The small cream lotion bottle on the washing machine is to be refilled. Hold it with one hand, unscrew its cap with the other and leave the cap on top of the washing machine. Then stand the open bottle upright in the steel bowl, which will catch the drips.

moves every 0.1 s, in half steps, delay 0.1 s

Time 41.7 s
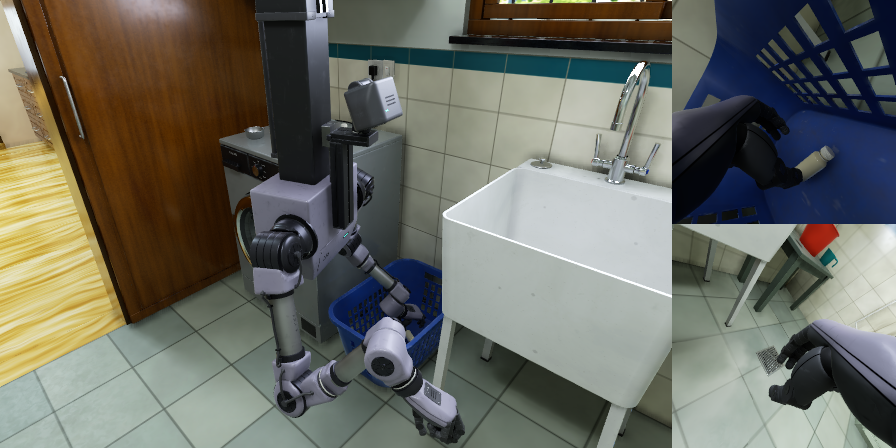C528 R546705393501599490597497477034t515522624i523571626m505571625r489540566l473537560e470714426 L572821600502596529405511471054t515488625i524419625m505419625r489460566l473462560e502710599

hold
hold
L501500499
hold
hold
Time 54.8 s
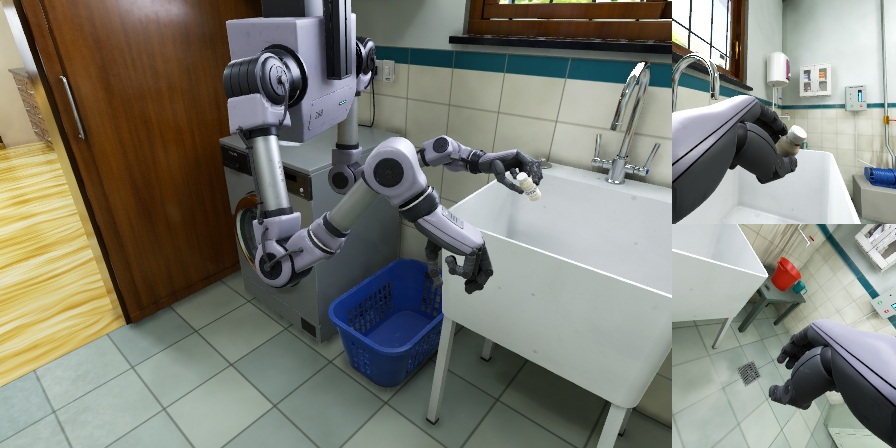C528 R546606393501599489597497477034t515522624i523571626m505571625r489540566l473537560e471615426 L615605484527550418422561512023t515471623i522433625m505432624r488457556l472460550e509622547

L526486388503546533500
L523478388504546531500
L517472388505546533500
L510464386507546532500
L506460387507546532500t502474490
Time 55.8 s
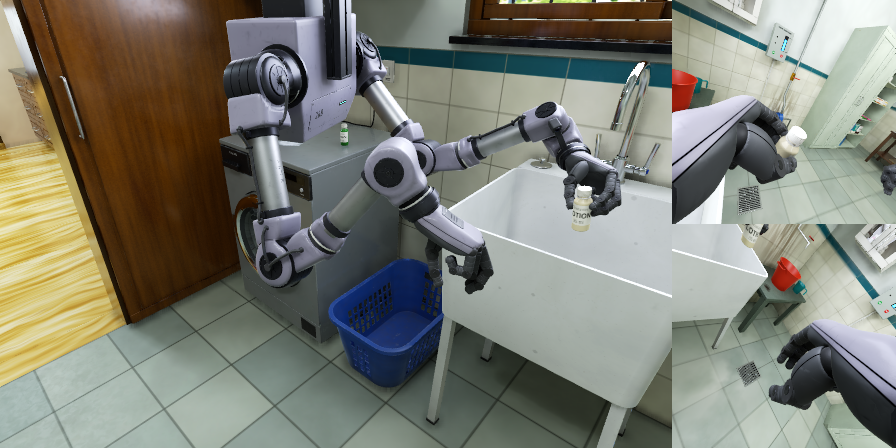C528 R546605393501599489597497477034t515522624i523571626m505571625r489540566l473537560e471615426 L614590427439547436431508572024t515471623i522433625m505432624r488457556l472460550e557592512

L483494440505508517500
L488498460505504512500
L494500481
hold
hold
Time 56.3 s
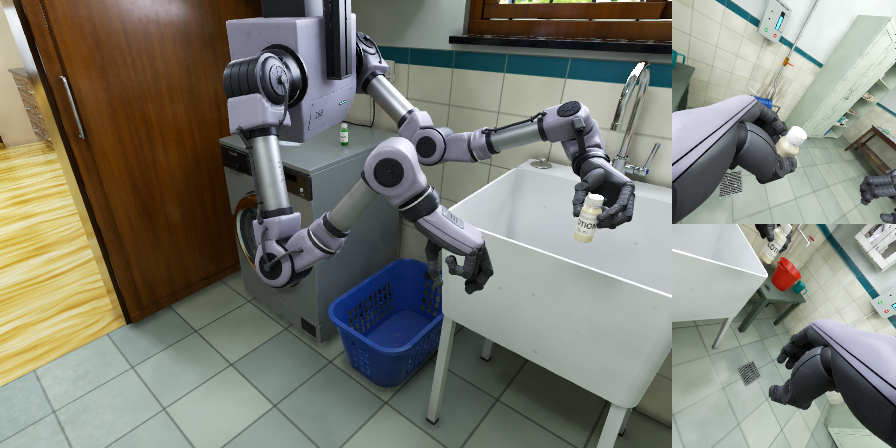C528 R546605393501599490597497477034t515522624i523571626m505571625r489540566l473537560e471615426 L611589418432542440434499575024t515471623i522433625m505432624r488457556l472460550e559585507

hold
B499500501
B497502505
B493506513
B487507521
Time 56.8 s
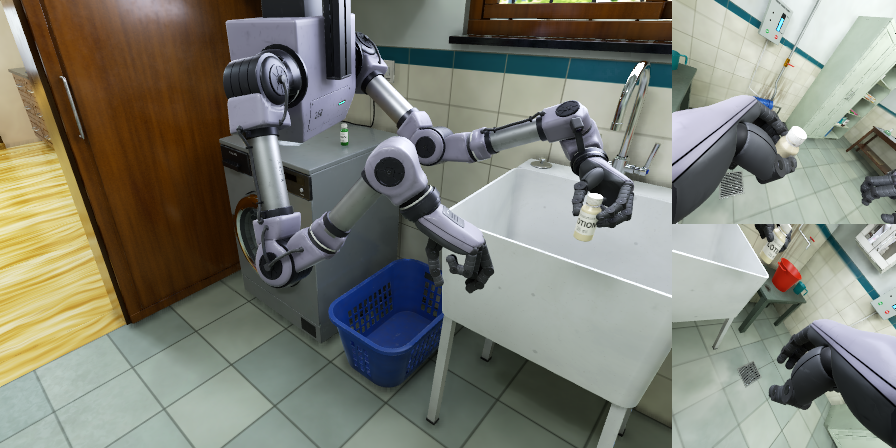C528 R547605395501599489598497478034t515522624i523571626m505571625r489540566l473537560e471615427 L611589421433542439433500574024t515471623i522433625m505432624r488457556l472460550e558585510

B480508529
B475509537
L497502500499500501500 B470511543
B466514549
B462518557
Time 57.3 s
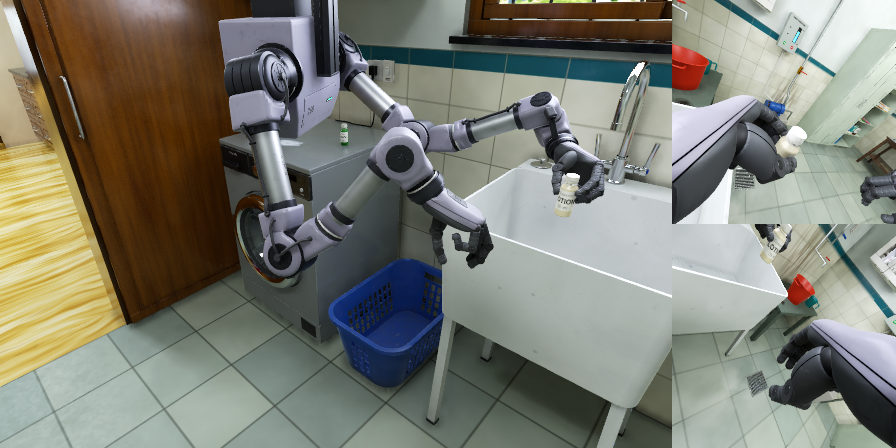C528 R553605416502599490600497492034t515522624i523571626m505571625r489540566l473537560e473615438 L613589452442542430423500564024t515471623i522433625m505432624r488457556l472460550e548585532

B459521562
B456524567
B454528571
L497500500 B453532576
B451536581
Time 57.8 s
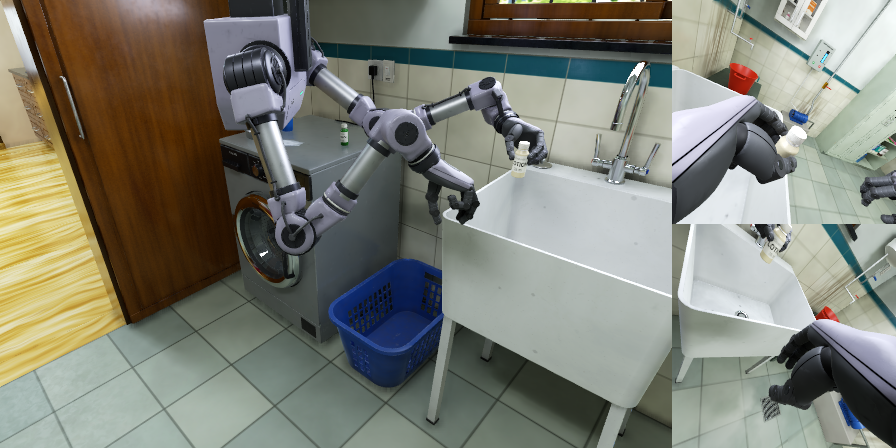C528 R558605460504599490599497517034t515522624i523571626m505571625r489540566l473537560e476615461 L607589509461542418410500543024t515471623i522433625m505432624r488457556l472460550e524585571

B449537583
B447538585
B446538587
B447537586
B447537586
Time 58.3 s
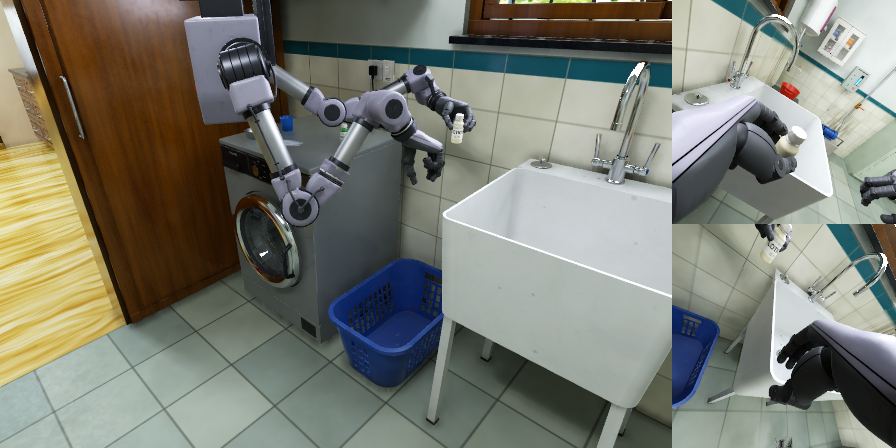C528 R550605518507599492589497546034t515522624i523571626m505571625r489540566l473537560e472615494 L582589580489542410401500513024t515471623i522433625m505432624r488457556l472460550e484585613

B448537585
B447537585
B448537584
B451535580
B454533575
